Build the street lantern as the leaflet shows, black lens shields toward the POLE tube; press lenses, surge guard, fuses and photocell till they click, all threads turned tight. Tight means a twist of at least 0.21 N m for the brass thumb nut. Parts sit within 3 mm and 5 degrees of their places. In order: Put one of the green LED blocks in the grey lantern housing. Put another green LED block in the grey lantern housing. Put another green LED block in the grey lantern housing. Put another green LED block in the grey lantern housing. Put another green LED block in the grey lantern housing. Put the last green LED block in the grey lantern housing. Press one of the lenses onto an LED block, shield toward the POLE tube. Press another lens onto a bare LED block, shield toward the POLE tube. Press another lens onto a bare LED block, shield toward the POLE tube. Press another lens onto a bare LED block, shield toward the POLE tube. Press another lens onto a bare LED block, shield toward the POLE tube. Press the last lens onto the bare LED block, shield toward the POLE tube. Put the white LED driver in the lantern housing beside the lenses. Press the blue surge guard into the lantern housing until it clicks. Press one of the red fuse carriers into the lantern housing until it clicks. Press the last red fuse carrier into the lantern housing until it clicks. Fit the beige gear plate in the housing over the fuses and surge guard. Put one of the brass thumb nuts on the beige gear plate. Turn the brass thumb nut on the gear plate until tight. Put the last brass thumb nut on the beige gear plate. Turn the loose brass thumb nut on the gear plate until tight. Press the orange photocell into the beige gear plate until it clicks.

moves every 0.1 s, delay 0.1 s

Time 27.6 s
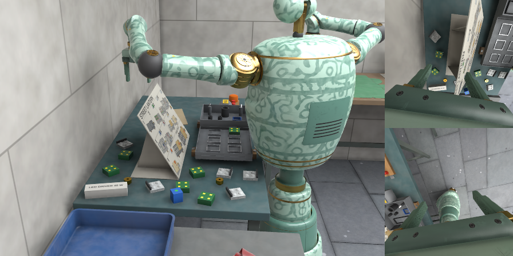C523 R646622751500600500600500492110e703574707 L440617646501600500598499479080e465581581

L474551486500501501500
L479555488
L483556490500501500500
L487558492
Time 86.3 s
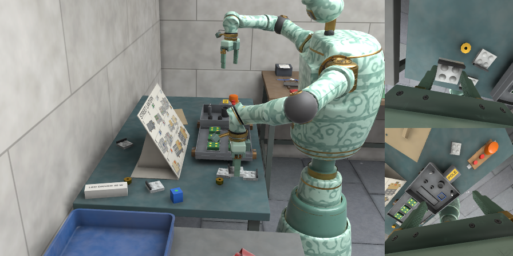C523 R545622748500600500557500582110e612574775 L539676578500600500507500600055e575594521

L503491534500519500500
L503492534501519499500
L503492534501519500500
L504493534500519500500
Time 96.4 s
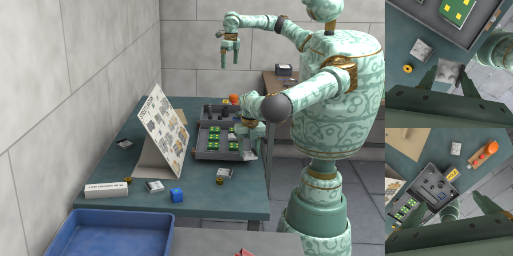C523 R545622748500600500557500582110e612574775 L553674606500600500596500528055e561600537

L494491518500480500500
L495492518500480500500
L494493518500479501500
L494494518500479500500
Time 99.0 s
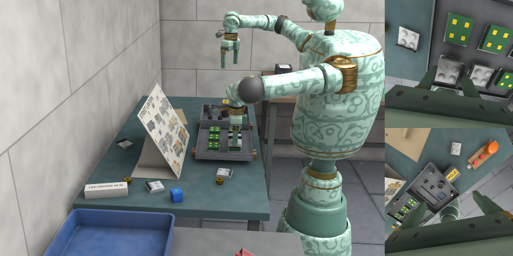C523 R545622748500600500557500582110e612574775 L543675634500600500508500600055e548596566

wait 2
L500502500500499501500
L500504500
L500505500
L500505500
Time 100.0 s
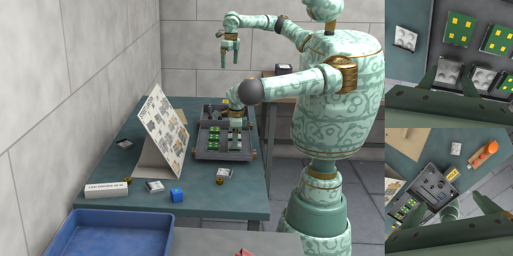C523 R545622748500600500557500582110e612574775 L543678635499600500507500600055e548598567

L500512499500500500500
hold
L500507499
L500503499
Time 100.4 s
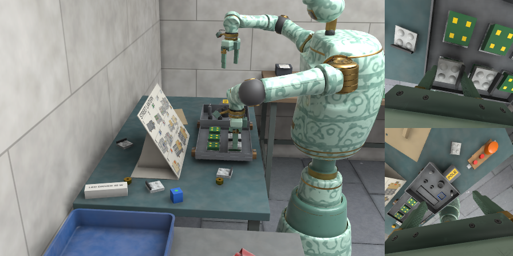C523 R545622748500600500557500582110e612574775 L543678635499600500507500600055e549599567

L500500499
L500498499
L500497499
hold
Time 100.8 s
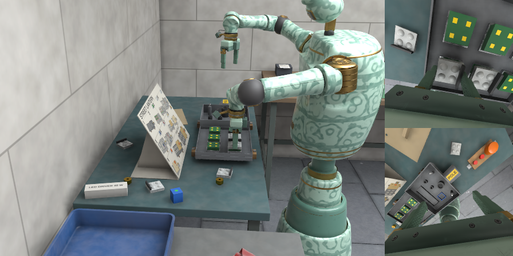C523 R545622748500600500557500582110e612574775 L543678635499600500507500600055e548598567

hold
L500497499500500500515
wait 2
L500499500
L500495500
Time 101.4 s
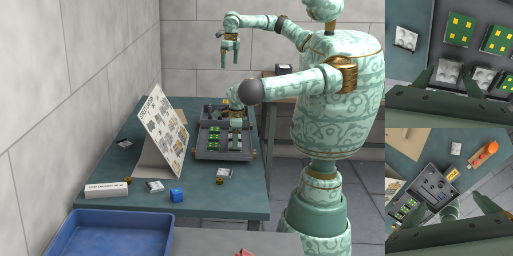C523 R545622748500600500557500582110e612574775 L543678634499600500507500600070e548598566

L500486500
L500477500
L501471500
L501471500500500500516
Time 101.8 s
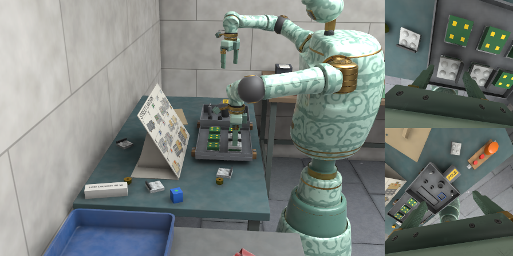C523 R545622748500600500557500582110e612574775 L543671634499600500507500600070e548592565

L500475500
L500483500
L500492500
hold
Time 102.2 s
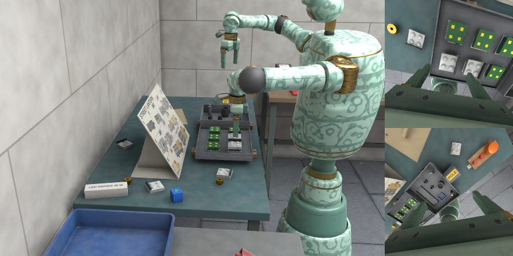C523 R545622748500600500557500582110e612574775 L543662635499600501507500600086e548587565

hold
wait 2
B500499499
B501494498
B502487495
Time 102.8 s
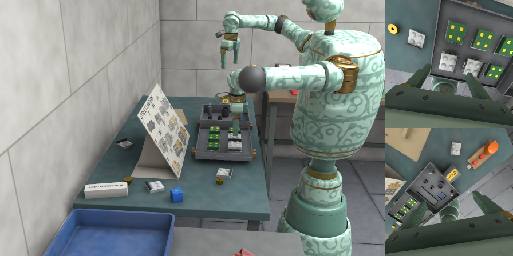C523 R545622749500600500557500582110e612574776 L543662635499600501508499600086e548587566

B503479493
B503473490
B504466488
B504461485
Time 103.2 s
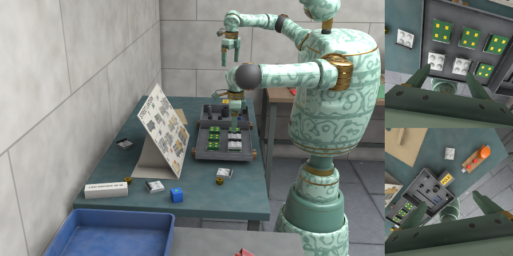C523 R548622762500600500559500580110e615574787 L542662649499600501510500599086e546587579

B505456484
B506451482
B506447481
B506443479
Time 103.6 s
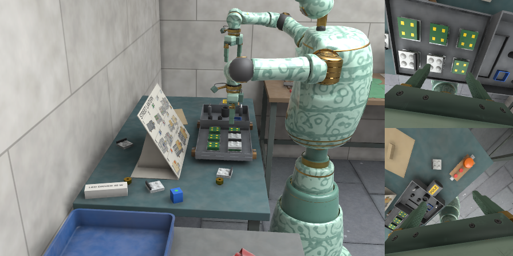C523 R553622786500600500563500577110e622574808 L542662674499600501515500599086e542587604

B507441478
B507441478
B507439477
B507440478
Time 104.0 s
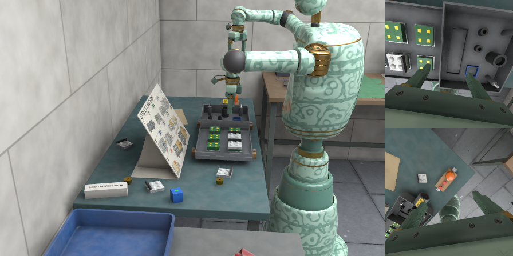C523 R562622817500600500568500573110e632574834 L544662705499600501522500598086e539587636

B506442479
B506443479
B506446480
B506450482
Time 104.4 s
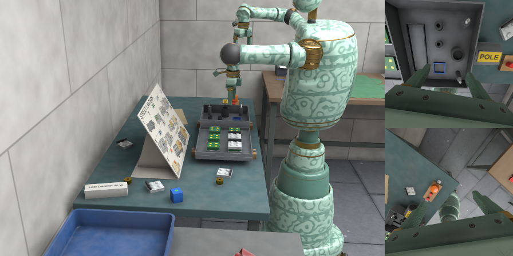C523 R573622846500600500573500569110e644574858 L548662735499600500527500596086e539587666

B505454483
B505460485
B504465487
B503472490
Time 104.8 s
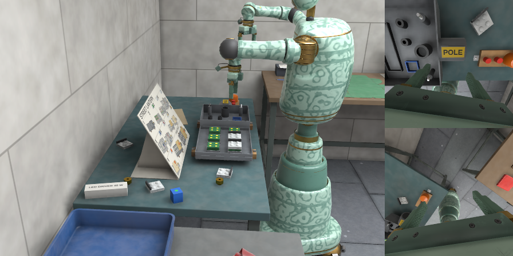C523 R582622866500600500576500566110e653574875 L552662757499600500532500595086e539587688

B503479492
B502485494
B501492497
hold
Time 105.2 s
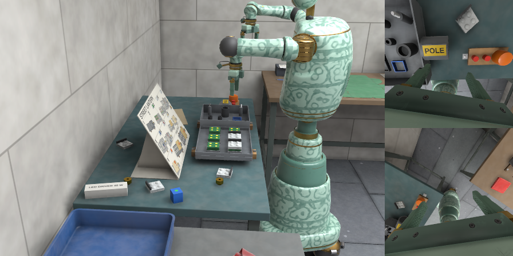C523 R585622874500600500577500564110e657574882 L553662765499600500533500594086e540587696

hold
hold
hold
hold
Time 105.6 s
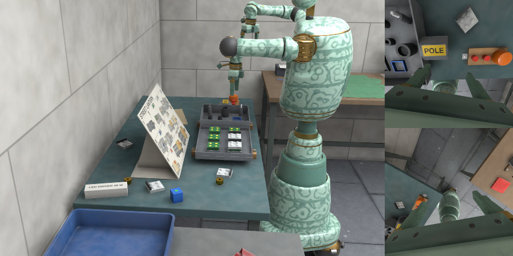C523 R585622873500600500577500564110e657574882 L553662765499600501533500594086e540587696

L492501505500506500500
L483504510500512500500
L475507516500515500500
L471509519500517500500
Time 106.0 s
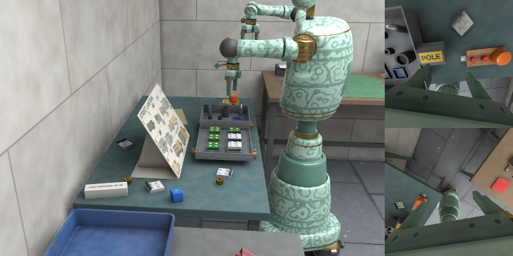C523 R585622873500600500577500564110e657574882 L547664769500600500546500589086e540590699

L468511521500518500500
L467514521500518500500
L467518521500518501500
L468522521501517501500
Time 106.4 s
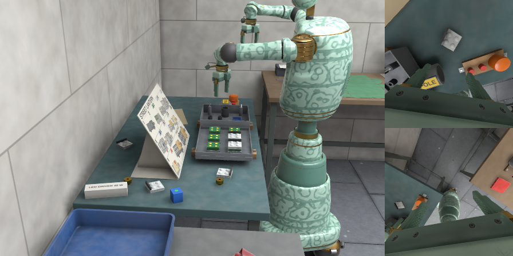C523 R585622874500600500577500564110e657574882 L533670777500600500567500574086e542598707

L471526519501516501500
L476529515500514501500
L485527510500510501500
L494521505501506501500
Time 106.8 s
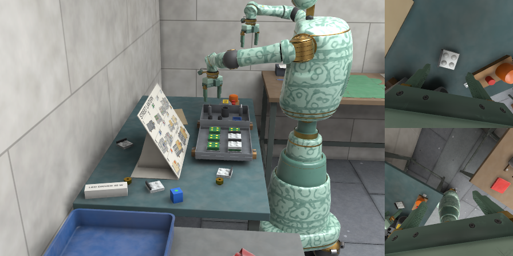C523 R585622874500600500577500564110e657574882 L524681783501600499580500560086e547607717

L498511501
L499503500
hold
hold
hold
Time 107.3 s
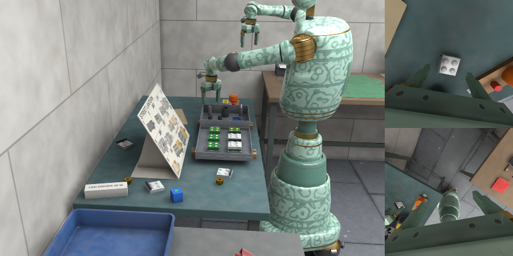C523 R585622874500600500577500564110e657574882 L523684784500600500582500558086e547609718

hold
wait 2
L500508499
L500516499
L501520499
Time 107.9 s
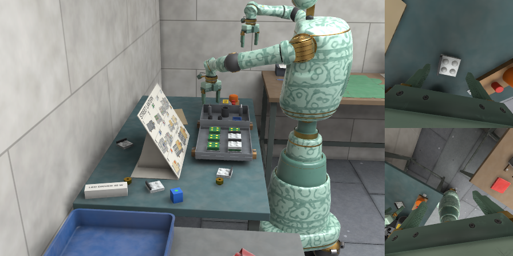C523 R585622874500600500577500564110e657574882 L523687783500600500582500558086e548611719

L500518500
L501514500
L500509500500500500500
L500504499
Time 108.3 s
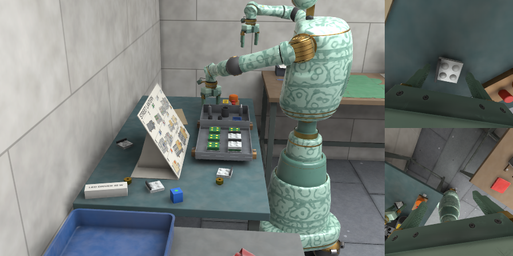C523 R585622874500600500577500564110e657574882 L523693783500600500582500558086e550615720

hold
hold
L500500500500500500460
L500500500500500500460
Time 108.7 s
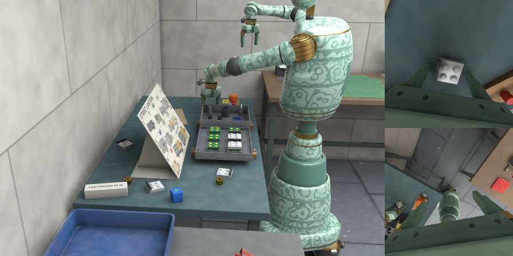C523 R585622874500600500577500564110e657574882 L523694783500600500582500558068e550615720

L501500500500500500460
L501499500500500500490
L500499500500500500490
L500499500500500500490
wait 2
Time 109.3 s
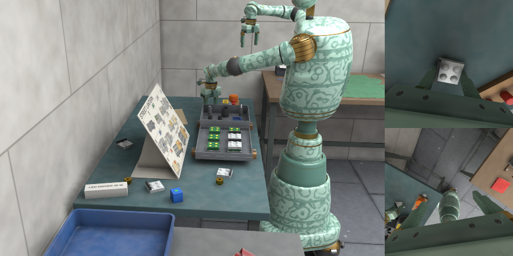C523 R585622874500600500577500564110e657574882 L523694783500600500582500558055e550615721

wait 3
L500486499
L500470499
L500457495500505500500
L501451489500511500500
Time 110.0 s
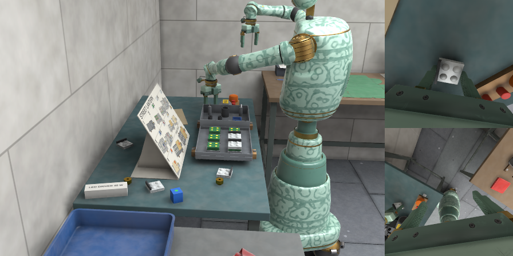C523 R585622874500600500577500564110e657574882 L523686783500600500582500557055e547610717

L501456481500516500500e485472474
L500464474499519499500
L500473470499520499500
L500478467499520499500
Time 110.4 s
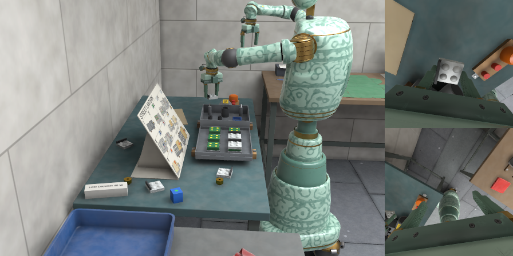C523 R585622874500600500577500564110e657574882 L523669775500600500593500537055e542600704

L501482466500521500500
L501485465500521500500
L500488465499521499500
L500490465499520499500
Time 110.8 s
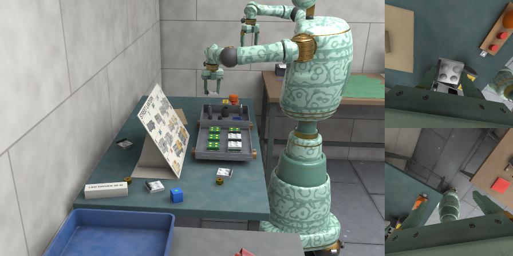C523 R585622874500600500577500564110e657574882 L523662761499600501600501508055e540597689

L500492464500520500500
L501493463500521500500
L501495464499521499500
L501496464499520499500
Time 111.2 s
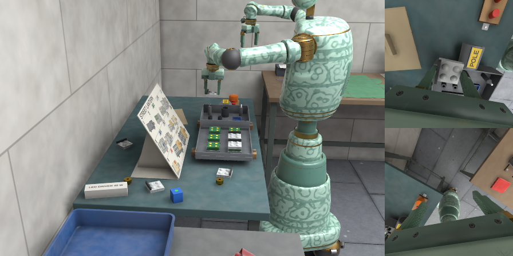C523 R585622874500600500577500564110e657574882 L523659746499600500598501478055e542597675

L500497464500520500500
L500497463500520500500
L501498463500520500500
L501499465500520500500
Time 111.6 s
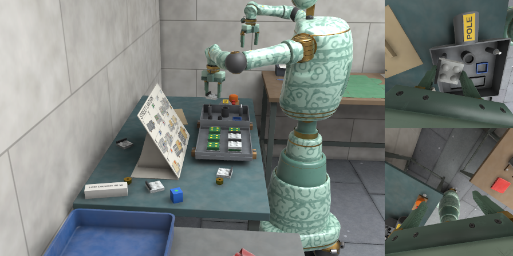C523 R585622874500600500577500564110e657574882 L524657731500600500587500451055e547597661

L500500464500520500500
L500500464499520500500
L500501464499520500500
L501502464500521500500
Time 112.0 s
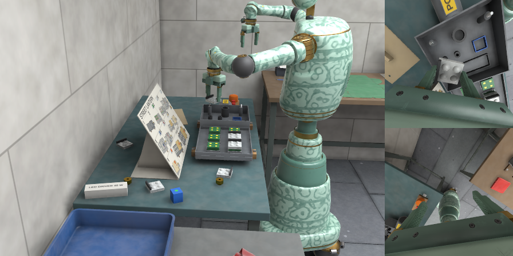C523 R585622874500600500577500564110e657574882 L524657716500600500570500428055e553598648

L501503465500521500500
L500504465500520500500
L500505465500520500500
L500505465500520500500
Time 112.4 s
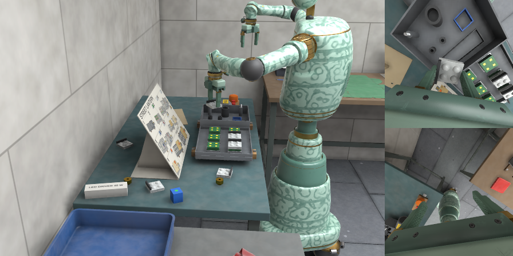C523 R585622874500600500577500564110e657574882 L524659702500600500545500411055e562598638

L501506466499520500500
L500508468499520500500
L500510469500521500500
L500512471500520500500
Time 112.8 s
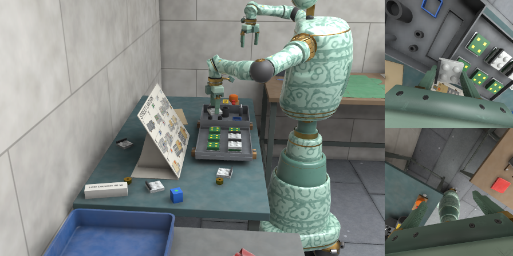C523 R585622874500600500577500564110e657574882 L524662688500600500518500402055e569597631

L501517477500518500500
L501522484500515500500
L500525491500510500500
L500523497
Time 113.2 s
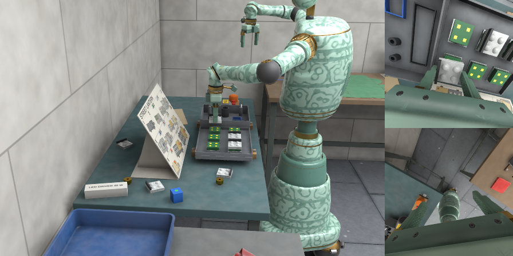C523 R585622874500600500577500564110e657574882 L524670679500600500494500400055e573598628

L501514500
hold
hold
hold
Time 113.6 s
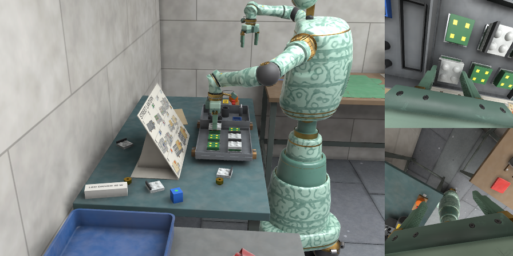C523 R585622874500600500577500564110e657574882 L524675679500600500492500400055e572600629

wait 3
L500502500
L500504499
L500505499
L500505500
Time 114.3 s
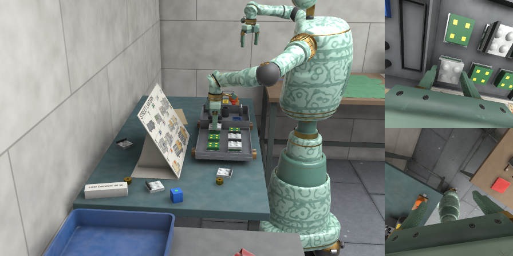C523 R585622874500600500577500564110e657574882 L524676678500600500492500400055e572600629

L501507500
L501508500
L501509500
L501513500
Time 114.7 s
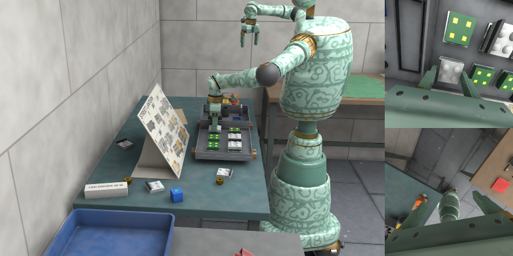C523 R585622874500600500577500564110e657574882 L524678678499600499492499400055e572601629

hold
L501512500
L501508500
L501503500
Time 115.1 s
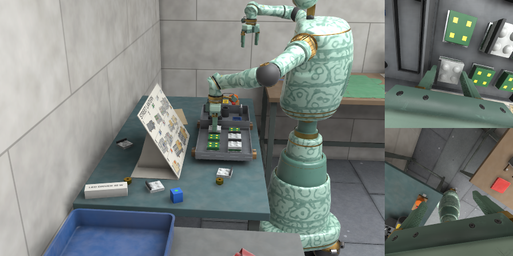C523 R586622874500600500577500564110e657574882 L524678678499600499492499400055e572601629

L501500500
L501498500
hold
hold
L501498500501500499515
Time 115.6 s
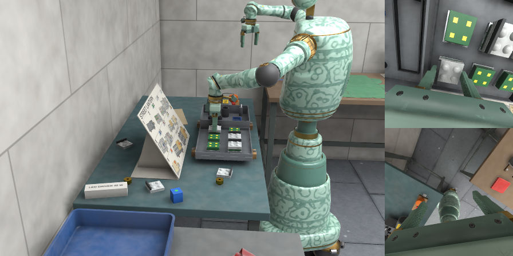C523 R585622874500600500577500564110e657574882 L524678678499600499492499400055e572601629

hold
hold
hold
L500497500
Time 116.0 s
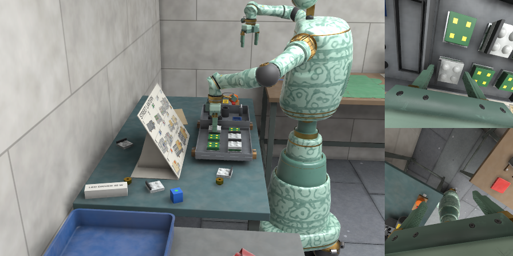C523 R585622874500600500577500564110e657574882 L524678678500600500492500400070e572601629

L500486500
L501474499
L501468494500495500500
L501470487500490500516
